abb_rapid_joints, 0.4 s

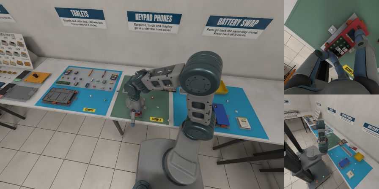R joints 22 -90 14 119 0 46 161, 340 247 54, 0 0 -100, -5 -100 0, 0, tips 0 -7 157, 99 0 156, 0 7 158, -100 0 155. Torso joints 580. Base. Camera 12 170 693, 59 6 -81, 11 -99 0
MoveAbsJ [21.7,-89.6,14.4,119.3,0.2,46.0,160.7], vmax, fine, tool0;
g_MoveTo 0.0;
Set_thumb [0.0,-7.1,157.1];
Set_index [99.0,0.0,155.7];
Set_middle [0.0,7.2,157.9];
Set_ring [-99.6,0.0,155.4];
Set_torso [579.9];
Set_base [0.0,0.0,0.0];

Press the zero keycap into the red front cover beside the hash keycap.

MoveAbsJ [21.5,-89.3,16.1,119.7,0.1,44.0,160.6], vmax, fine, tool0;
Set_thumb [0.0,12.1,145.1];
Set_index [98.9,0.0,155.8];
Set_middle [0.0,-23.1,136.4];
Set_ring [-99.5,0.0,155.5];
Set_torso [578.9];
